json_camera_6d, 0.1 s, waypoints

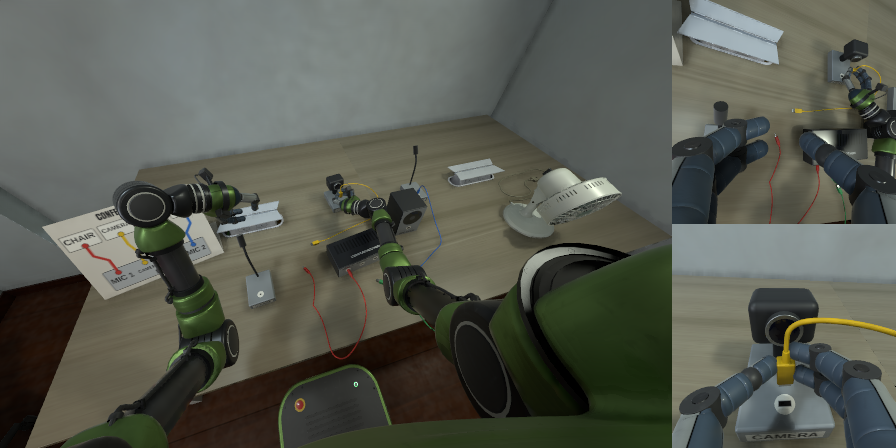R 23 -140 1033, -33 -50 80, 92 -36 15, 9, tips 0 -13 144, 12 11 146, -12 14 146. L -242 -35 605, 14 15 98, 89 -46 -6, 26, tips 0 22 146, 12 -21 146, -12 -21 147. Base. Camera 1562, 0 -63 -78
{"right": {"position": [0.023, -0.140, 1.033], "rotation": [-0.213, -0.786, -0.580, 0.921, -0.360, 0.150], "gripper": 0.009, "thumb": [0.000, -0.013, 0.144], "index": [0.012, 0.011, 0.146], "middle": [-0.012, 0.014, 0.146]}, "left": {"position": [-0.242, -0.035, 0.605], "rotation": [-0.438, -0.877, 0.196, 0.888, -0.457, -0.061], "gripper": 0.026, "thumb": [0.000, 0.022, 0.146], "index": [0.012, -0.021, 0.146], "middle": [-0.012, -0.021, 0.147]}, "base": [0.000, 0.000, 0.000]}

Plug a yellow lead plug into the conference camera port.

{"right": {"position": [0.027, -0.127, 1.041], "rotation": [-0.196, -0.778, -0.597, 0.934, -0.333, 0.127], "gripper": 0.000, "thumb": [0.000, -0.004, 0.140], "index": [0.012, 0.005, 0.143], "middle": [-0.012, 0.006, 0.143]}, "left": {"position": [-0.242, -0.035, 0.604], "rotation": [-0.438, -0.877, 0.197, 0.887, -0.457, -0.061], "gripper": 0.025, "thumb": [0.000, 0.023, 0.146], "index": [0.012, -0.020, 0.146], "middle": [-0.012, -0.021, 0.147]}, "base": [0.000, 0.000, 0.000]}
